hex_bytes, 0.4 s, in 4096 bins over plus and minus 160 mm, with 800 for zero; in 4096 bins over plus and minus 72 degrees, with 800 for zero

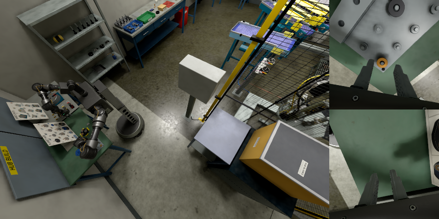R -1381 1269 555, 0 100 0, -65 0 -76, 24. L -923 1328 189, -1 100 0, 19 0 98, 40. Base. Camera 2245, -8 90 43, 100 9 0

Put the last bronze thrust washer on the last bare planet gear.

800800800800800800C887BA7EF84E8028047F2A3F800800800
